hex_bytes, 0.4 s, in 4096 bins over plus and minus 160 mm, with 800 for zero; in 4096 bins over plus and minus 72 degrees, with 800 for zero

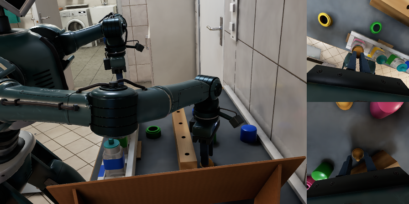R 117 465 672, 0 100 0, -43 0 -90, 36. L -139 331 918, 1 100 0, 18 0 -98, 11. Base. Camera 509, -3 39 92, 100 8 0

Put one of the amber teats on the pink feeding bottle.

800800800800800800ACA7FF7FE84D800800800F00800800800
